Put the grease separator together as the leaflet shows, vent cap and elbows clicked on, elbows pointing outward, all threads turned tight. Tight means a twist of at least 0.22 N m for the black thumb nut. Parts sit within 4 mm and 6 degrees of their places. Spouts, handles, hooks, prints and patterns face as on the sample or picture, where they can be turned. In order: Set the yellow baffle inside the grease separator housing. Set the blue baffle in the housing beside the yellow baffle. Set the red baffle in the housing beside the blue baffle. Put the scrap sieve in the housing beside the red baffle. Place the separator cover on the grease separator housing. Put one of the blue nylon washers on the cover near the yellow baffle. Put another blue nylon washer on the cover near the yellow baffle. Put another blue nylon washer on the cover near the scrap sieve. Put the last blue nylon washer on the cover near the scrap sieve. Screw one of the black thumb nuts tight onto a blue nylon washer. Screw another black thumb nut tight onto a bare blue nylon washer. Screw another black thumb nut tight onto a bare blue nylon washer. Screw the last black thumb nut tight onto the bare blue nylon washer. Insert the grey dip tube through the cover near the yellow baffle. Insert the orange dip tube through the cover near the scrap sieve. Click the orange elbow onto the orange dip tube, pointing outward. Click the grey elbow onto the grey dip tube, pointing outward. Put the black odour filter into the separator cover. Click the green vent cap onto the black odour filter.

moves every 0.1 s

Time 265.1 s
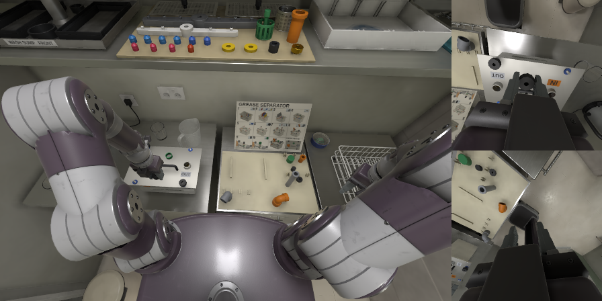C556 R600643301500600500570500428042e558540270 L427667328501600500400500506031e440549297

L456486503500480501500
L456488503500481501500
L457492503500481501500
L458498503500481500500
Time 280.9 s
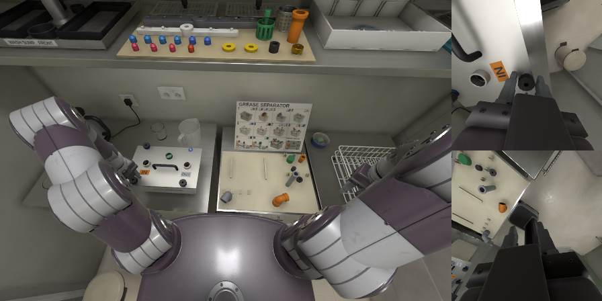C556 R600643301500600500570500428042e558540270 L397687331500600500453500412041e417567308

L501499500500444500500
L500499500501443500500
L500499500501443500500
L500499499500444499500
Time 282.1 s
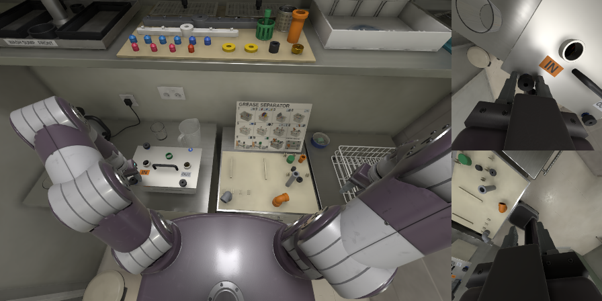C556 R600643301500600500570500428042e558540270 L397687331500600500588500548041e418567308

L500500499501443499500
L501500499500443499500
L500499499500444500500
L500499499500444500500
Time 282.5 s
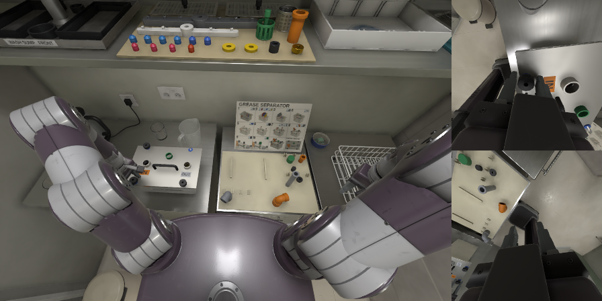C556 R600643301500600500570500428042e558540270 L397687331500600500524500597041e417567308

L500499499501443500500
L500499499501443499500
L501499499500444499500
L501500500500443500500
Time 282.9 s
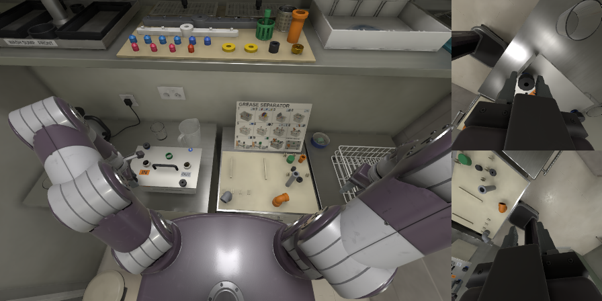C556 R600643301500600500570500428042e558540270 L397687331500600500454500589041e417567308

L501500500500443500500
L500499499500443500500
L500499499501443500500
L500499499501444500500
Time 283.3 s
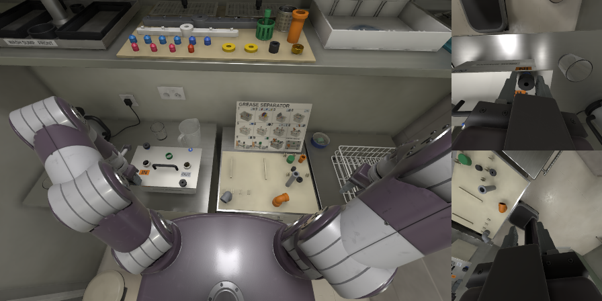C556 R600643301500600500570500428042e558540270 L397687331500600500404500527041e417567308

L501499499500444499500
L501499499500455499500
L500500499500477500500
hold
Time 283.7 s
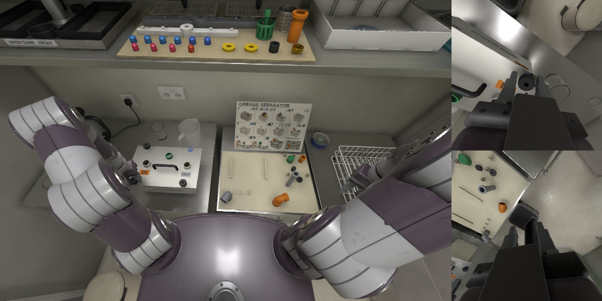C556 R600643301500600500570500428042e558540270 L397687331500600500406500466041e417567308

hold
L501499500
L501499500500501500460
hold
L500499499
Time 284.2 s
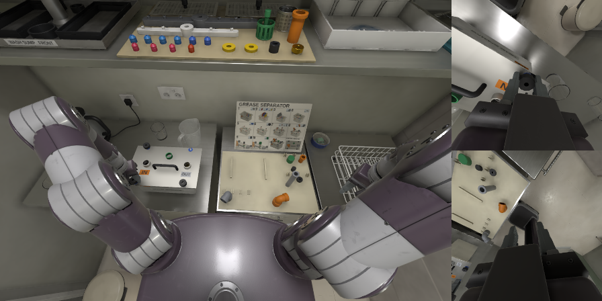C556 R601643301500600500570500428042e558540270 L397687331500600500406500467031e417567308

hold
L501499499500512500500
L501499499500534500500
L500499499500550501500
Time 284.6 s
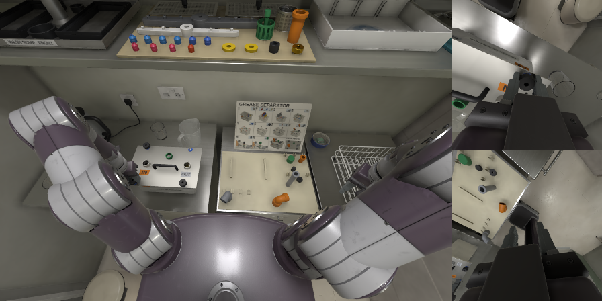C556 R601643301500600500570500428042e558540270 L397687331500600500401500488031e417567308

L500499499500555501500
L500499499500556501500
L500499499500557501500
L500499499500557501500
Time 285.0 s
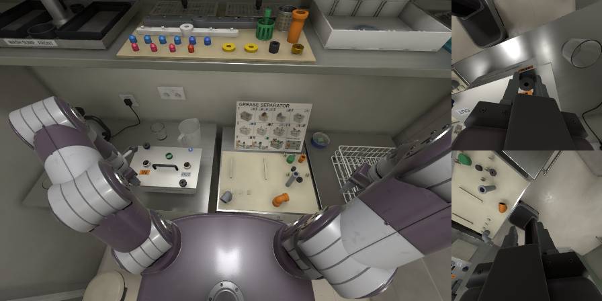C556 R600643301500600500570500428042e558540270 L397687331500600500423500564031e417567308

L500499499500557501500
L500499500501557501500
L500499500501557501500
L500499500501556501500
